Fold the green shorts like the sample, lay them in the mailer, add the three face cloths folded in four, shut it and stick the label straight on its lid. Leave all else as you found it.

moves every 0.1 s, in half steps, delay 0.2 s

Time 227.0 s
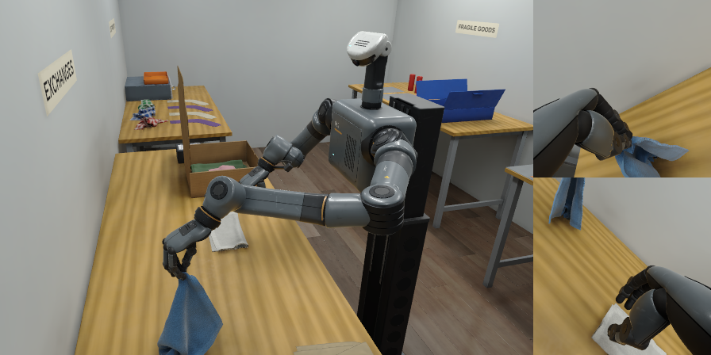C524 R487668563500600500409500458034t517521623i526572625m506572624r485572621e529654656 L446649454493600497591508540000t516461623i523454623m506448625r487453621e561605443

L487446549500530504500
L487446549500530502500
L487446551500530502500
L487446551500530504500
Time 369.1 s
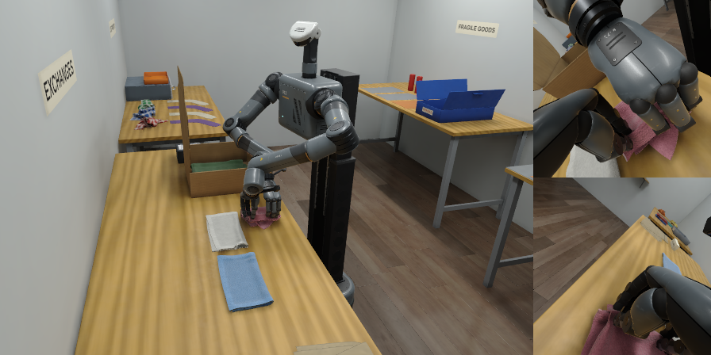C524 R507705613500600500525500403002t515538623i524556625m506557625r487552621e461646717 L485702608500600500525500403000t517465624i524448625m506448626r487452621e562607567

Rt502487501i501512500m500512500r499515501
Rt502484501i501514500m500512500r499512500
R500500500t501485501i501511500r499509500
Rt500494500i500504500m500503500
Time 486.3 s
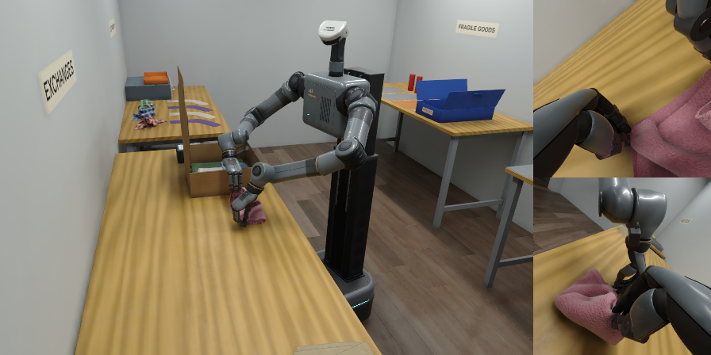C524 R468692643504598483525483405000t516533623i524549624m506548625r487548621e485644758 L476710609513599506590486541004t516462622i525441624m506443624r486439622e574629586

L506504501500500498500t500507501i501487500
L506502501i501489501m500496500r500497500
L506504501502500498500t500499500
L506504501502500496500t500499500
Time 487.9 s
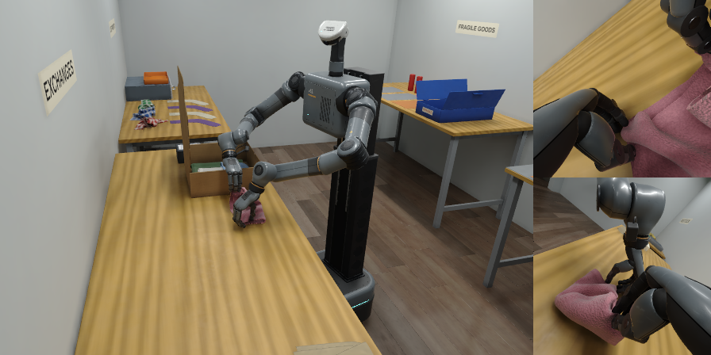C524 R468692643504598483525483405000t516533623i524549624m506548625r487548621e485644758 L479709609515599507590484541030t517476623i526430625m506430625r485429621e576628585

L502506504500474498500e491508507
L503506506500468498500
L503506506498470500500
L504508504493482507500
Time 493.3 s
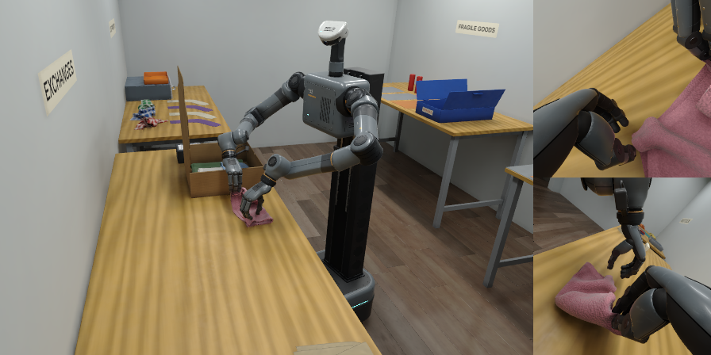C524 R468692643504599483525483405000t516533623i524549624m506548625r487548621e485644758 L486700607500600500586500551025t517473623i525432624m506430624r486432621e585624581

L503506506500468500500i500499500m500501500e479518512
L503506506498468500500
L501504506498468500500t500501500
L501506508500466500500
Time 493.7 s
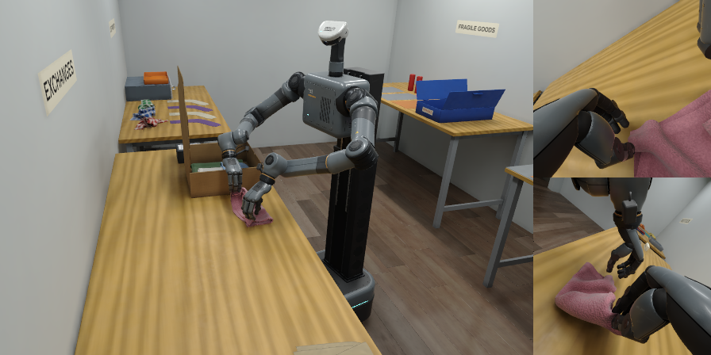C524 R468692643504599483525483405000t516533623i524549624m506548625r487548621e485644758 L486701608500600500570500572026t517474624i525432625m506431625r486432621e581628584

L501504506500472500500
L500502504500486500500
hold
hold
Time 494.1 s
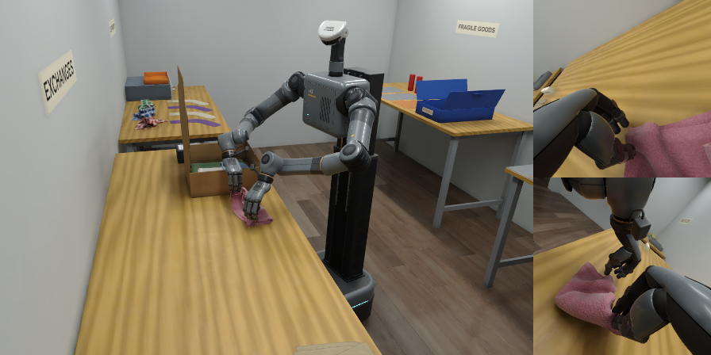C524 R468692643504599483525483405000t516533623i524549624m506548625r487548621e485644758 L486702609500600500552500585026t517474624i525432624m506432625r486432621e578633587

L500510500
L500522500
L500528500
L500528500
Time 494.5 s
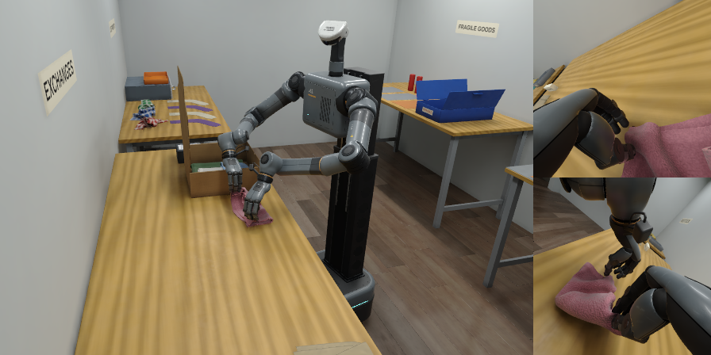C524 R468692643504599483525483405000t516533623i524549624m506548625r487548621e485644758 L486704609500600500552500586026t517474624i525432624m506432625r486432621e578634588

L502522500
L502516500e494500501
L500514500
L500512500
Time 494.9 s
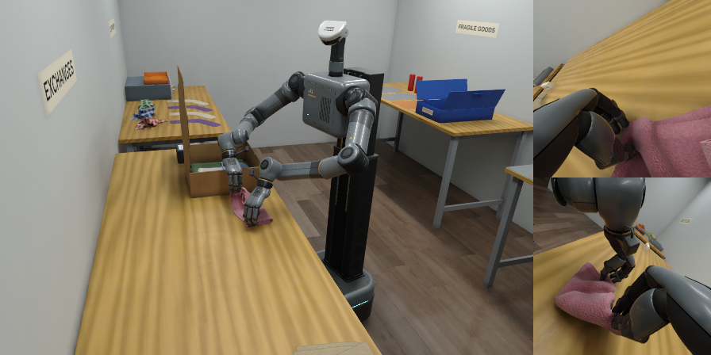C524 R468692643504599483525483405000t516533623i524549624m506548625r487548621e485644758 L486709609500600500552500585026t517474624i525432624m506432625r486432621e577635589

L502510500
L502510500i500500501
hold
L500510500
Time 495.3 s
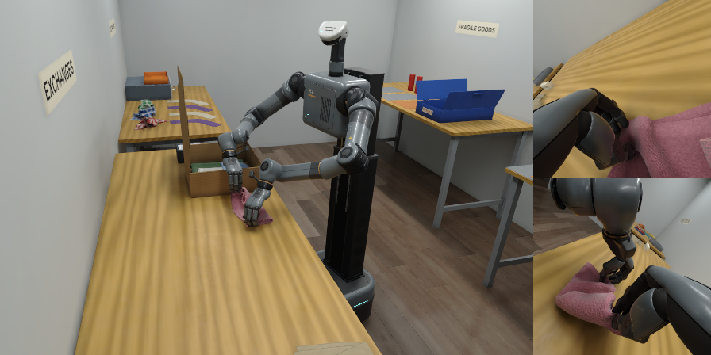C524 R468692644504598483525483405000t516533623i524549624m506548625r487548621e485644758 L486710609499600500552500585025t517474623i525432625m506432624r486432621e577635589

Lt500498500i500503500m500503500r500502500
Lt500496500i499506500m500505500r500505500
L502510500500500498500m500505500
L502510500t501496500i499507499m500505500r500505500
Lt501496500i499507499m500505500r500505500
Lt501496500m500505500r500505500
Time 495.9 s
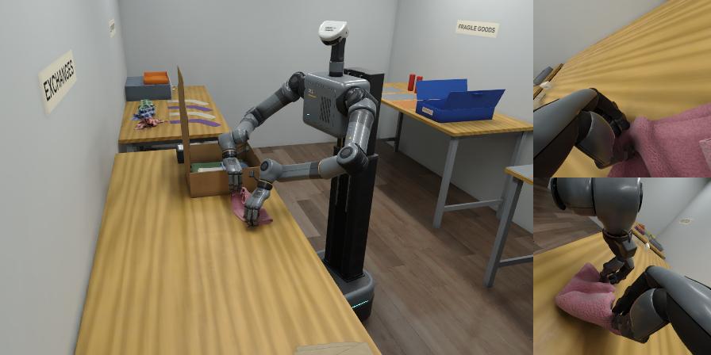C524 R468692644504598483525483405000t516533623i524549624m506548625r487548621e485644758 L486710609499600500552500585019t516473623i525437625m506437625r486436621e576635589

Lt501500500i500505500m500505500r500505500
Li500505500m500505500r500505500
Li499506500m500505500r500505500
Li499507500m500506500r500505500
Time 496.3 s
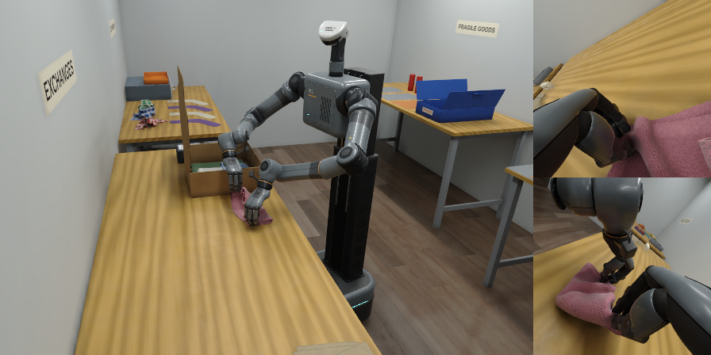C524 R468692644504598483525483405000t516533623i524549624m506548625r487548621e485644758 L486710609500600500552500585013t516472624i524442625m506443625r486443621e576635589

Li499508499m500506500r500505500
Li499508498m500506499r500505500
Lt502486497i499510497m500504498r500504500
Lt503472491i499515493m500507495r500503500
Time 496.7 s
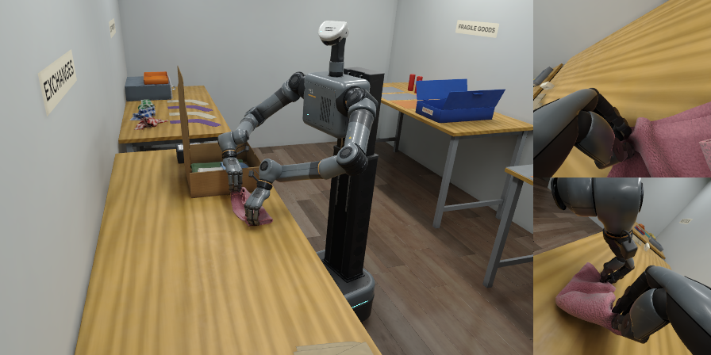C524 R468692644504598483525483405000t516533623i524549624m506548625r487548621e485644758 L486710609499600500552500585008t516473624i524448626m506449625r487449621e576635589

Lt505463485i498520490m500509494
hold
Lm500510495
Li498521490
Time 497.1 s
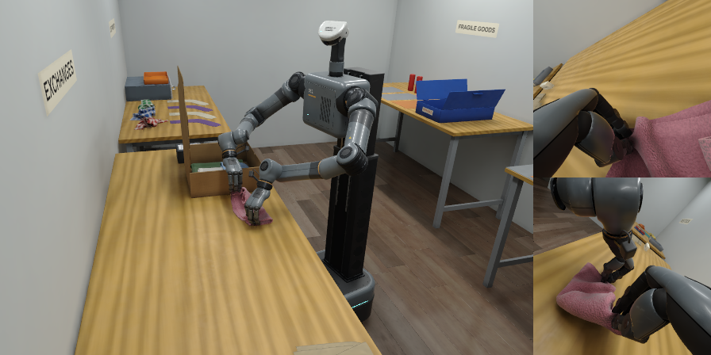C524 R468692644504598483525483405000t516533623i524549624m506548625r487548621e485644758 L486710610500600500552500585000t516467623i524451624m506450624r487452621e576635589

Lt505467485m500511494
L502506496t505466485i498521489m500512494
R500496498 L503490492500508500500
R500492498 L503472488500518500500
R502488498 L501460484500522500500
R504486500 L499456486500522500500
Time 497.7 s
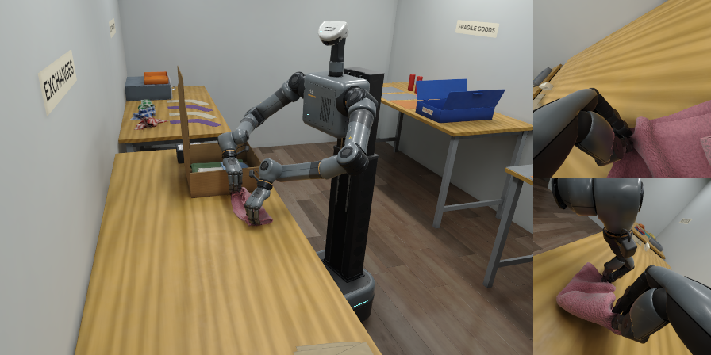C524 R468691643504598483525483405000t516533623i524549624m506548625r487548621e484644758 L486708609500600500556500583000t517467623i524451625m506451625r487452621e579633587

R502488500 L499454486500522500500
R502488500 L499454486500522500500
R506478495 L502452478500522500500e522454480
R507470493 L503450470500522500500e524448480
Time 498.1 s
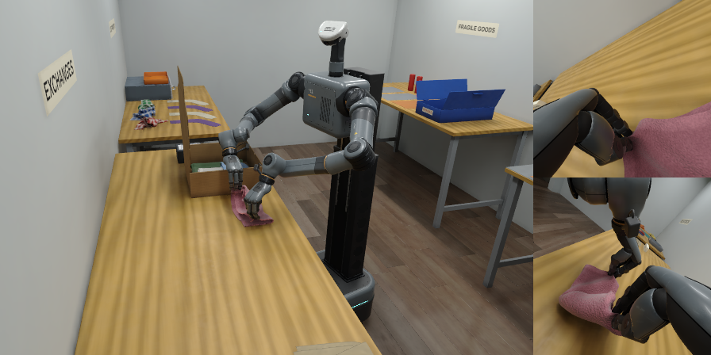C524 R469689643504599483525483405000t516533623i524549624m506548625r487548621e484644758 L486699605500600500569500573000t517466623i524451625m506451625r487452621e583626582

R509466491 L505446465500522500500
R511466489 L505446465502522500500
R511466489 L503446466502522500500
R511468491 L503448468500522500500
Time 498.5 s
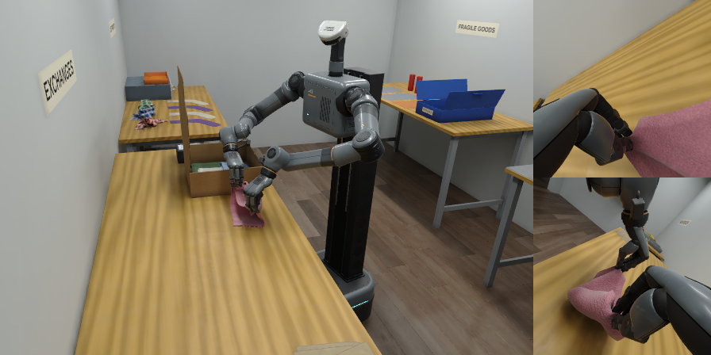C524 R470682641504599483525483405000t516533623i524549624m506548625r487548621e483642757 L486687598500600500580501560000t517466623i524451625m506451625r487452621e590614578

R510468495 L501452470500518500500
R508470497 L503458472500512500500
R506472497 L506460473500512500500
R506474497 L506462475500510500500
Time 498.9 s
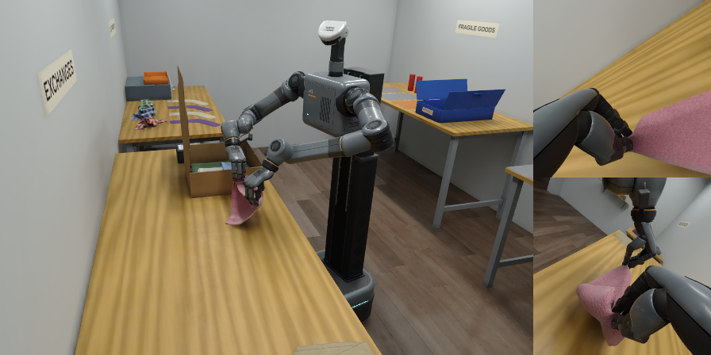C524 R472675640504598483525483405000t516533623i524549624m506548625r487548621e481640756 L487677591500600500588500547000t517466623i524450625m506451625r487452621e595605577

R504484500 L504478484500506500500
R502494500
hold
L500500498
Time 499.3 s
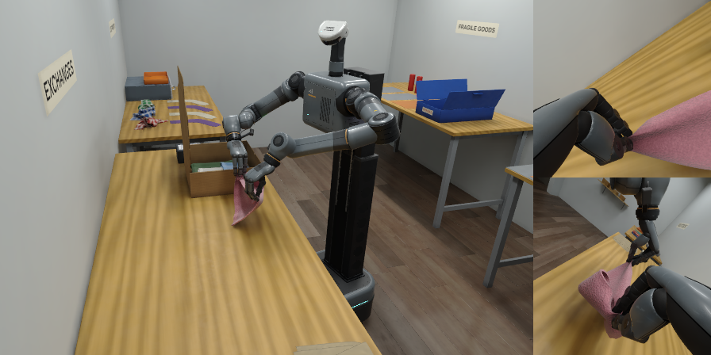C524 R474670639504598483525483405000t516533623i524549624m506548625r487548621e480639755 L488671587499600500591501542000t517466623i524450625m506451625r487452621e598601577

hold
L502500498
hold
hold
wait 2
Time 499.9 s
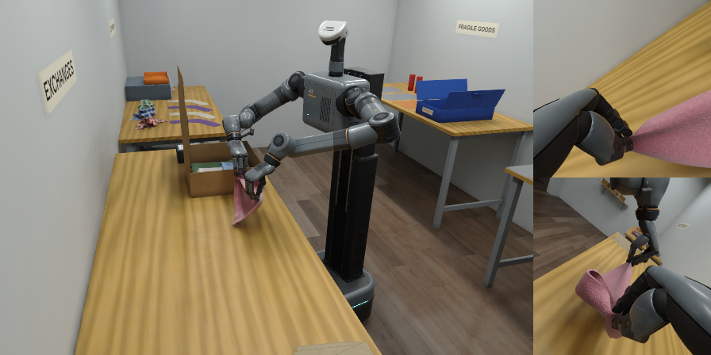C524 R474670639504598483525482405000t516533623i524549624m506548625r487548621e480639755 L488670587499600500591501542000t517466623i524450625m506451625r487452621e598601577

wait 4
R500502500498500498500 L502500496
R510502495490498497500 L511500487
R519500488481494494500 L522498478500502498500
R525500486477494492500 L528498475
R525500484477494492500t505533485 L528498473
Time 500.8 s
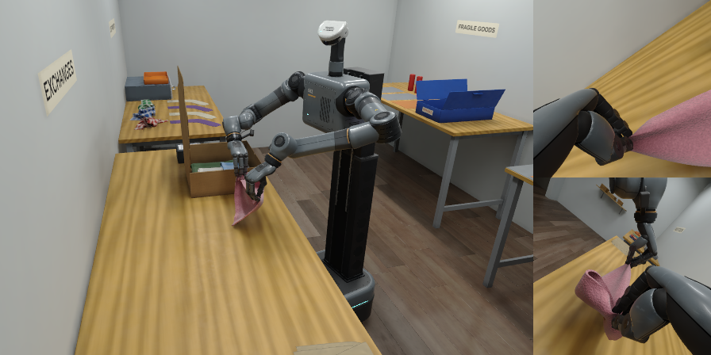C524 R476670637507597476526475407000t516534623i524549624m506549625r487548621e482641756 L490670585500600500591500541000t517466623i524450625m506451625r487452621e600600577

R525500484475494492500 L528500473500502500500
R523500484475496492500 L528500473
R523502484477496492500 L528500473500502500500
R523502484475494492500 L526498474
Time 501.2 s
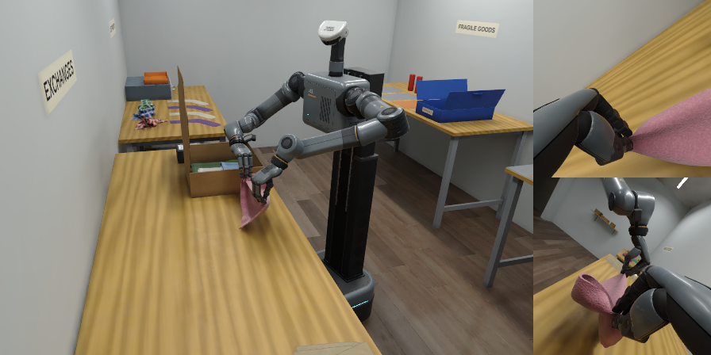C524 R481670632514590459528457414000t516534623i524549624m506549625r487548621e486647757 L496670579500600500592500540000t517466623i524450625m506451625r487452621e606596577

R521502486475494490500 L522500478500502500500
R517504488475494490500 L518500482500504500500
R513502491475494490500 L517500484500504500500
R511502491477494490500 L515500485500504500500
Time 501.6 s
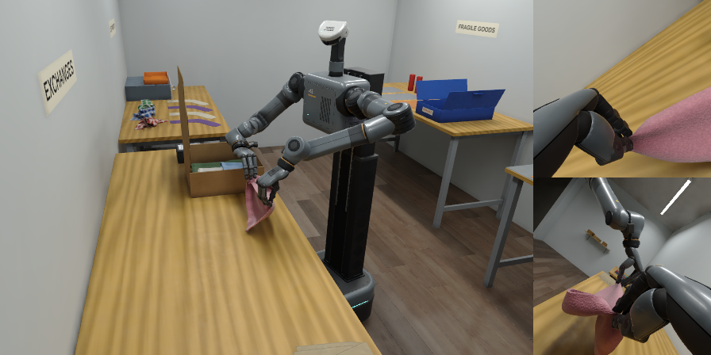C524 R486670629521580444528440425000t516534623i524549624m506549625r487548621e492652757 L501670574500600500593500538000t517466623i524450625m506451625r487452621e610593579

R511504491477496488500 L517500484
R515504489475496488500 L519500484500504500500
R515502489475494490500 L518500482
R513502491479494492500 L515498485500502500500
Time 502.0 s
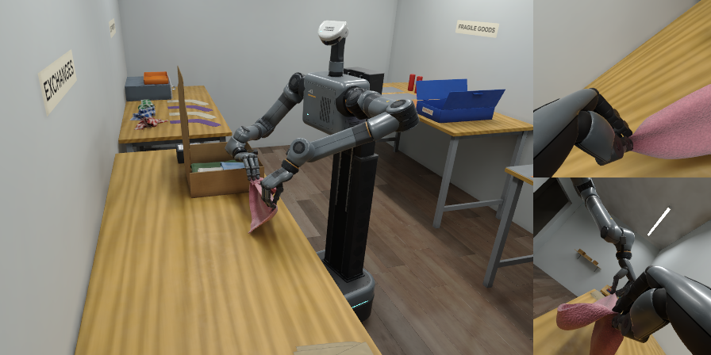C524 R489670626530566431526425439000t516534623i524549624m506549625r487548621e499658754 L504670571500600500594500535000t517466623i524450625m506451625r487452621e613590580

R508502495487496493500 L509500491500502498500
R502500498
hold
hold
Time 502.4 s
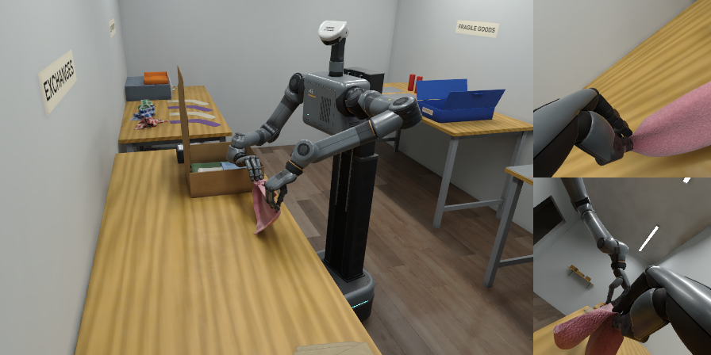C524 R491670624535557425524418448000t516534623i524549624m506549625r487548621e504662750 L506670568500600500594500534000t517466623i524450625m506451625r487452621e614589580

L500498500
hold
hold
hold
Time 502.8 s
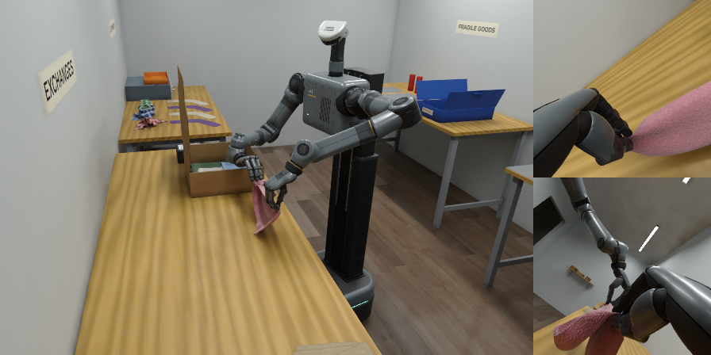C524 R491670624535557426524418448000t516534623i524549624m506549625r487548621e504662750 L506670568500600500594500534000t517466623i524450625m506451625r487452621e614589580

hold
hold
hold
R498498496 L498498496
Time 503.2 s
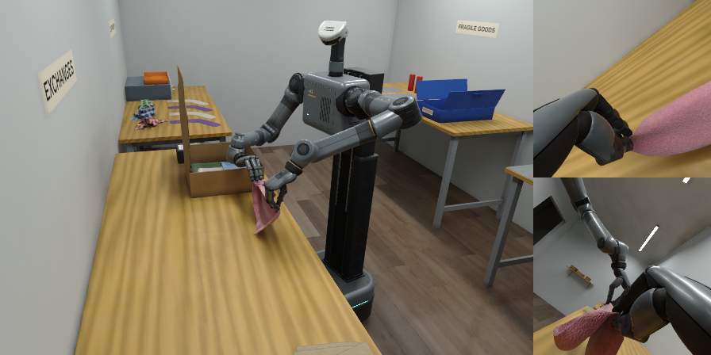C524 R491670624535557426524418448000t516534623i524549624m506549625r487548621e503662750 L506670568500600500594500534000t517466623i524450625m506451625r487452621e614589580

R486492475502502502500e480490480 L486492477
R471484452e468480459 L474484454e477500494
R462480441504502502500e467476447 L469480445
R462478441504504502500 L467480443
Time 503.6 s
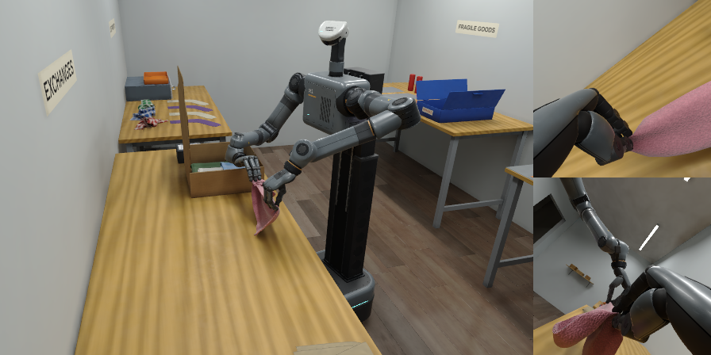C524 R488668619534558426524419447000t516534623i524549624m506549625r487548621e500660745 L504668563500600500594500534000t517466623i524450625m506451625r487452621e612589579

R465478443504504504500 L469480445
R465480443504504504500 L471478446
R465488445504504502500 L471486448
R465500447504506502500 L471498448
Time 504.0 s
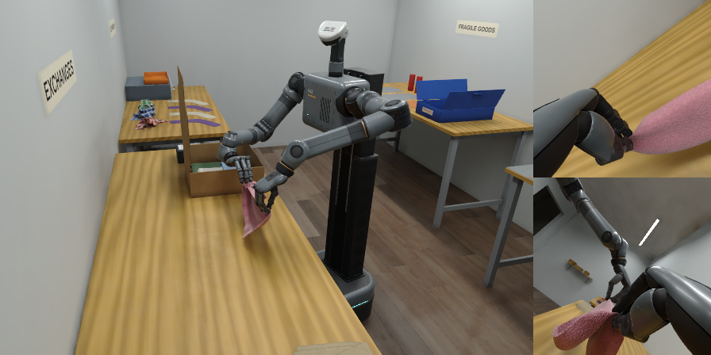C524 R479664606531561427524421444000t516534623i524549624m506549625r487548621e494653732 L496664551500600500594499534000t517466623i524450625m506451625r487452621e605591578

R463504447502506502500 L471506448
R463504447502506502500 L469506451
R465504447502506502500 L471504450
R467506451504506502500 L476506454
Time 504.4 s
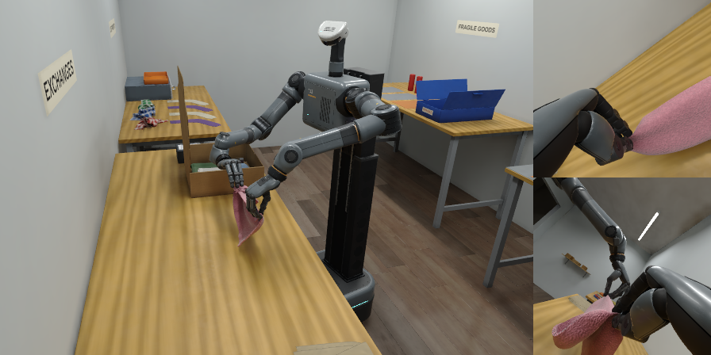C524 R471664594528563428523422441000t516534623i524549624m506549625r487548621e492646718 L489664540500600500594499534000t517466623i524450625m506451625r487452621e596595576

R479516470504504502500 L487512471498500502500
R493528491504502504500 L497520492
R498534500504500504500 L504524502
R498532502504500502500 L507522507
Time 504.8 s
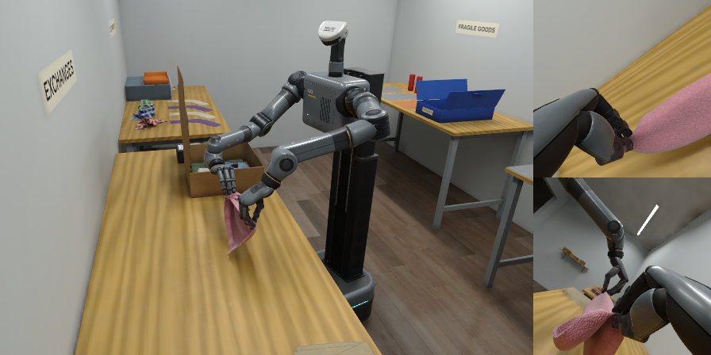C524 R466668587526565429522424438000t516534623i524549624m506549625r487548621e493639707 L486668533500600500594500534000t517466623i524450625m506451625r487452621e590599576

R505534512506502501500 L518518520500496500500e520490498
R512534523508504503500 L531512535500492500500
R517534533508506503500e497544557 L536504545500490500500
R519532534508506503500 L539504549500488500500
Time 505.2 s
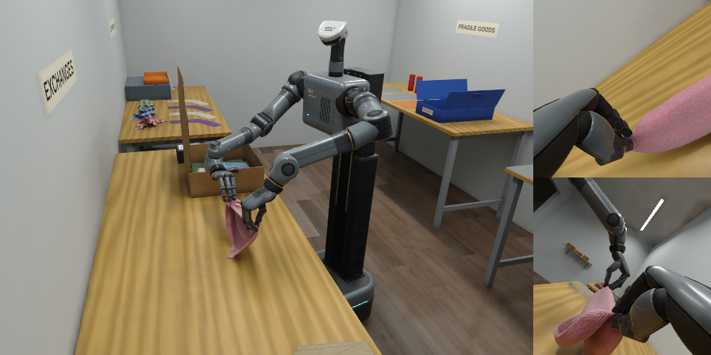C524 R467676589524569432523428435000t516534623i524549624m506549625r487548621e494641709 L490672537500600500593500537000t517466623i524450625m506451625r487452621e594598576

R519534532508506503500 L536506547500488500500
R517532527508504503500 L534508541500490500500
R509522515 L520506522
R503506506 L507502507
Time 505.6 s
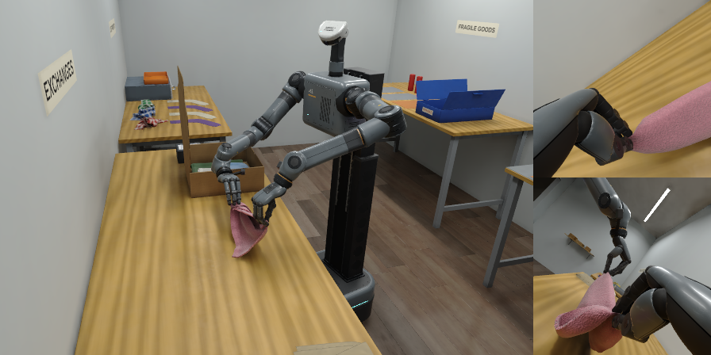C524 R471684596519574435522433429000t516534623i524549624m506549625r487548621e494649720 L498673548500600499589501545000t517466623i524450625m506451625r487452621e604595577

hold
hold
hold
hold
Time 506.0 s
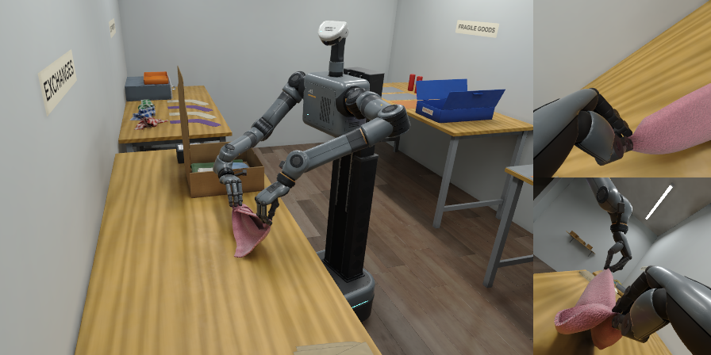C524 R472685597519574436522433429000t516534623i524549624m506549625r487548621e494649721 L499673548500600499589501545000t517466623i524450625m506451625r487453621e605595577

hold
hold
hold
R503512510504502500500 L509506515500496500500
R506524520506502501500 L519514530500492500500
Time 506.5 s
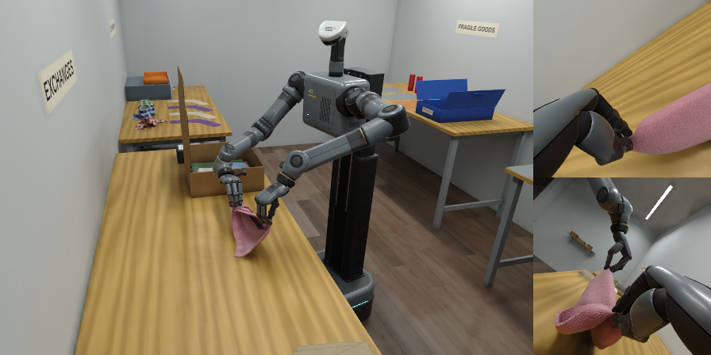C524 R472684597519574436522433429000t516534623i524549624m506549625r487548621e494649721 L499673548500600500589501545000t517466623i524450625m506451625r487453621e605595577

R506530524506502503500 L523516536500490500500
R506528524508504503500 L523516536500490500500
R506528522508502501500 L523516536500492500500
R504530522508502501500 L523516536500492500500
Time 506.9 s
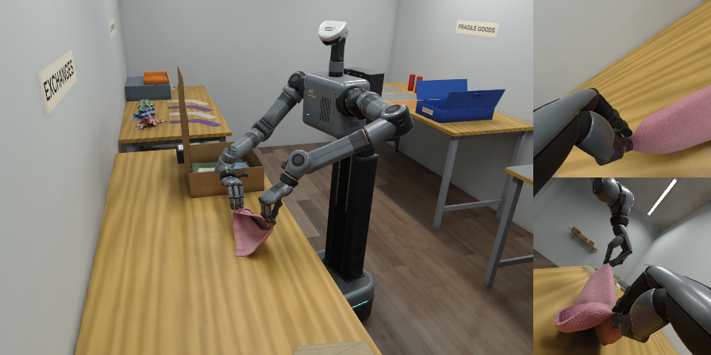C524 R473690601517578440521437425000t516534623i524549624m506549625r487548621e494652725 L503677556500600499586501551000t517466623i524450625m506451625r487453621e609595578

R504530522508502503500 L521516536500492500500
R504526522508502503500 L521516536500492500500
R502524524506502501500 L515516535500492500500
R498518524506502501500 L507514533502494498500
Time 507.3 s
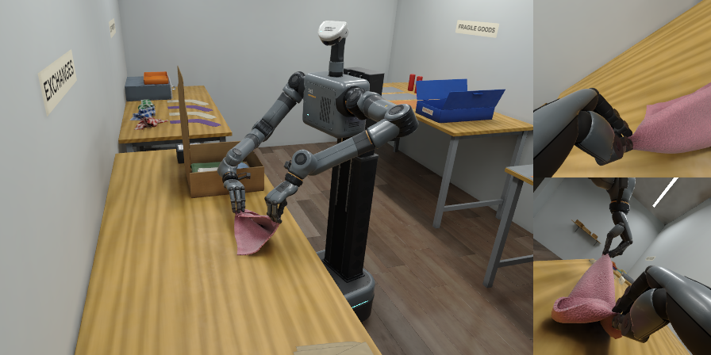C524 R474697606515582444521442421000t516534623i524549624m506549625r487548621e495653729 L508680564499600499583501556000t517466623i524450625m506451625r487453621e613595579

R494518525506500501500 L503512536502496498500
R494516525506500501500e492498519 L503514536500496500500
R496516524506500501500e492498519 L505514536500496500500
R496516524506500501500e496500516 L505512534500496500500
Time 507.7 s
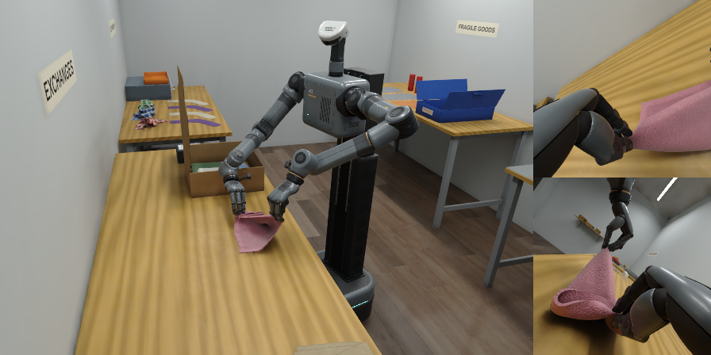C524 R474701611514584448521446419000t516534623i524549624m506549625r487548621e494654734 L509683572500600500580500560000t517466623i524450625m506451625r487453621e613598579

R496516522506500501500e497500516 L505512534500496500500
R496516522504500502500 L505512532500496500500
R497510514 L502506520
R498504504502500500500 L501502506
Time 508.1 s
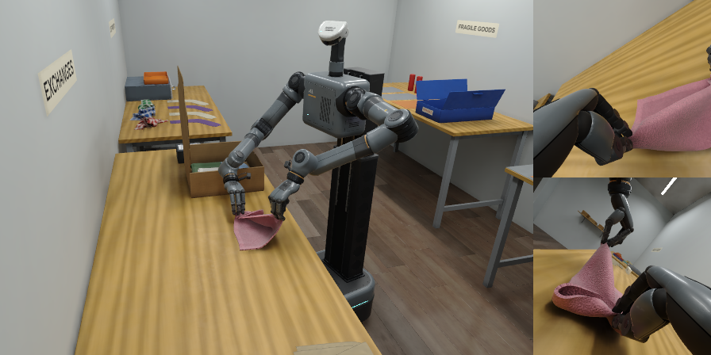C524 R473704616513586451522449417000t516534623i524549624m506549625r487548621e493654737 L510686579500600500578501562000t517466623i524450625m506451625r487453621e612600579

hold
R500500500
hold
L500498498
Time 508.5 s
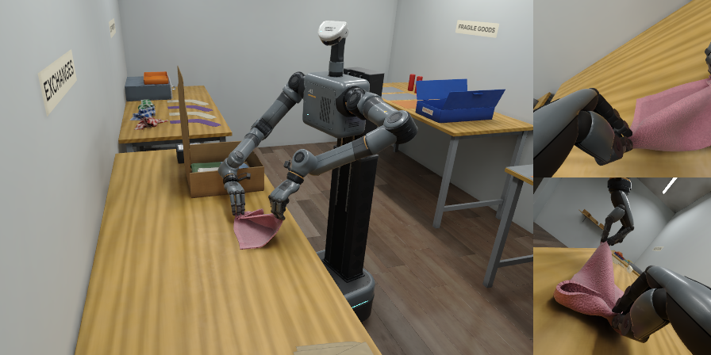C524 R473705617513587452522450416000t516534623i524549624m506549625r487548621e493654738 L510687580500600500578501562000t517466623i524450625m506451625r487453621e612601579

L489500491500504500500
L476500482500508500500
L472502479500508500500
R498500500 L470502479500508500500
L470502481500510500500e480504496
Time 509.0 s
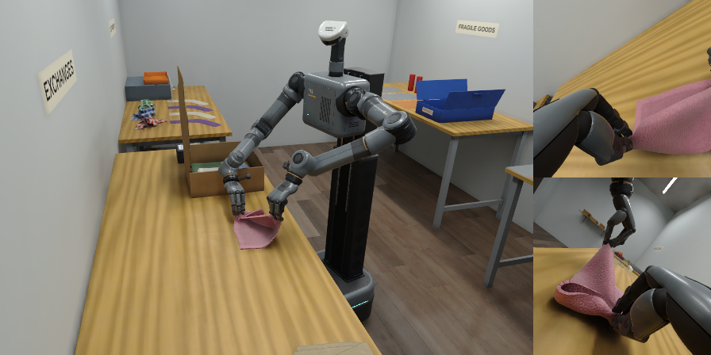C524 R473705617513587452522450416000t516534623i524549624m506549625r487548621e493654738 L507687577500600500580501559000t517466623i524450625m506451625r487453621e610602578

L472502481500510500500e478504496
L470508483498508502500e482512498
L471518487497506506500e484524499
L469520489497506508500e480526500
